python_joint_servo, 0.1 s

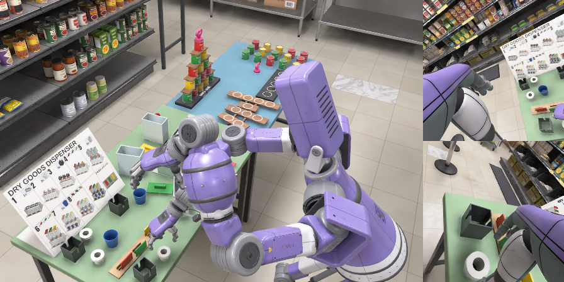R joints 107 10 -94 80 54 -54 45, 573 114 86, 0 0 -100, 81 59 0, 48, tips 15 3 124, 15 90 125, 6 44 74, -10 40 66. L joints 139 42 -51 85 74 -115 35, 519 242 528, 0 0 -100, -100 0 0, 96, tips 15 12 123, 21 -106 124, 4 -106 125, -13 -107 122. Torso joints 389. Base. Camera 276 923 1248, 13 -77 -63, -98 -19 3
right.servo_j([1.875, 0.180, -1.634, 1.403, 0.936, -0.936, 0.791])
right.gripper.move(0.048)
right.move_thumb(0.015, 0.003, 0.124)
right.move_index(0.015, 0.090, 0.125)
right.move_middle(0.006, 0.044, 0.074)
right.move_ring(-0.010, 0.040, 0.066)
left.servo_j([2.429, 0.736, -0.889, 1.486, 1.285, -2.016, 0.609])
left.gripper.move(0.096)
left.move_thumb(0.015, 0.012, 0.123)
left.move_index(0.021, -0.106, 0.124)
left.move_middle(0.004, -0.106, 0.125)
left.move_ring(-0.013, -0.107, 0.122)
torso.move(0.389)
base.move(0.000, 0.000, 0.000)

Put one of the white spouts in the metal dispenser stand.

right.servo_j([1.857, 0.173, -1.639, 1.388, 0.918, -0.923, 0.793])
right.move_index(0.016, 0.090, 0.126)
